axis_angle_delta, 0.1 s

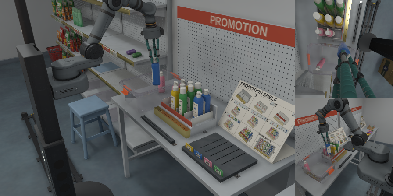R 606 -27 350, 4 -9 -100, -64 -77 5, 27. Base. Camera -271 -1465 944, 44 78 -45, 86 -51 -5

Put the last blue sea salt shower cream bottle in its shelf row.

position: -0.5 -5.2 1.9; rotation: -0.87 0.13 -0.48 0.2; gripper: 0.0
base: 0.0 0.0 0.0
